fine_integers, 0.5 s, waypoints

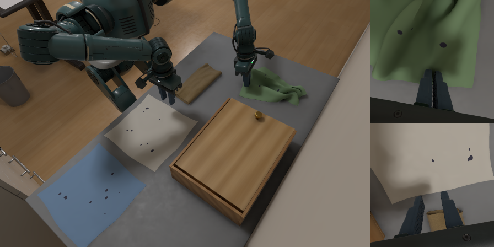R 407 -183 86, -1 1 -100, -100 2 1, 28. L 572 113 15, 19 1 -98, 16 -99 2, 4. Base. Camera 851 -591 739, -40 44 -80, 79 61 -6
40681,-18350,8584,-21975,22406,176,2843,57172,11279,1509,31096,2470,2928,415,0,0,0

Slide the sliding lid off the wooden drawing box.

40718,-18338,8571,-21878,22504,264,2843,53073,12303,910,31132,2490,2790,810,-16,-1,0
